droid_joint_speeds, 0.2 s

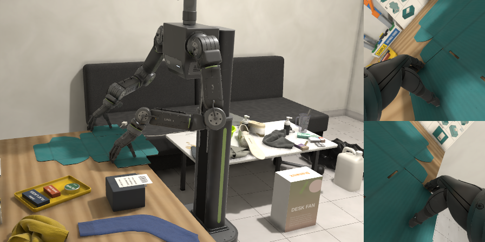R joints 7 41 -41 112 9 -66 52, 432 -193 794, -5 0 -100, 100 -2 -5, 81, tips 13 -10 103, 18 89 104, 3 89 105, -11 90 102, -24 88 86. L joints -3 26 -18 110 10 -67 25, 440 210 795, -6 0 -100, -100 2 6, 81, tips 13 10 103, 17 -88 104, 4 -88 105, -11 -90 102, -24 -88 86. Torso joints 786. Base. Camera 923 1803 1499, -41 -86 -31, -91 42 3

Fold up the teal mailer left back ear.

[-0.07, 0.10, 0.02, 0.17, 0.00, -0.05, 0.03, 0.00, 0.000, 0.000, 0.000, 0.000, 0.000, 0.000, 0.000, 0.000, 0.000, 0.000, 0.000, 0.000, 0.000, 0.000, 0.000, -0.12, 0.00, 0.00, 0.20, -0.08, -0.10, 0.07, 0.00, 0.000, 0.000, 0.000, 0.000, 0.000, 0.000, -0.001, -0.005, 0.001, 0.000, 0.000, 0.000, 0.000, 0.000, 0.000, 0.000, 0.000, 0.000, 0.00]
